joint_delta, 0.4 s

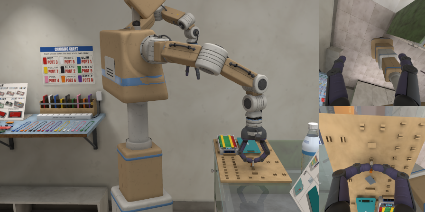R joints 88 79 -117 87 -61 1 -56, 282 -564 36, 0 0 -100, -90 43 0, 2, tips 0 -10 130, 0 9 130. L joints 131 21 -127 102 -62 32 -103, 396 217 267, 0 0 -100, 0 -100 0, 126, tips 0 75 146, 0 -74 147. Torso joints 743. Base. Camera -525 -1775 580, 33 92 -22, 94 -35 -3

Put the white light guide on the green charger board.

R528495539630429453624498t500502499i500497498 L500500500499500500499500 B500500500
